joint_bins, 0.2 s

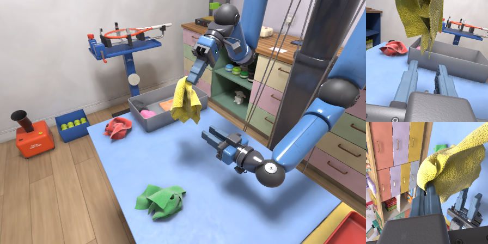R joints -23 1 134 -7 -87 86, 513 -61 327, 72 18 -67, -60 -33 -73, 2. L joints 4 11 60 94 -86 -109, 504 20 160, 15 -99 4, -99 -15 0, 28. Torso joints 777. Base. Camera 850 402 607, -42 -66 -62, -83 56 -3

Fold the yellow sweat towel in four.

128 128 128 128 128 128 13 118 144 90 145 121 105 75 128 128 128 128
